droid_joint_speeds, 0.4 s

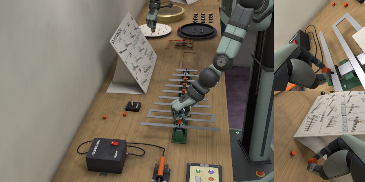R joints 85 81 87 101 53 -21 -126, 432 -350 922, 0 0 -100, 50 87 0, 4, tips 13 28 104, 13 50 105, 6 38 52, -9 36 47. L joints 140 51 -28 99 -18 1 -54, 440 501 888, 0 0 -100, -100 -1 0, 4, tips 13 -28 104, 13 -50 105, 5 -37 53, -8 -36 47. Torso joints 767. Base. Camera 648 1535 1638, -5 -86 -51, -100 8 -5

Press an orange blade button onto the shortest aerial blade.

[0.00, 0.00, 0.00, -0.01, 0.00, -0.01, -0.01, 1.00, 0.000, 0.000, 0.000, 0.000, 0.000, 0.000, 0.000, 0.000, 0.000, 0.000, 0.000, 0.000, 0.00, 0.00, 0.01, 0.01, 0.00, 0.01, 0.00, 1.00, 0.000, 0.000, 0.000, 0.000, 0.000, 0.000, 0.000, 0.000, 0.000, 0.000, 0.000, 0.000, 0.000, 0.000, 0.000, 0.000]
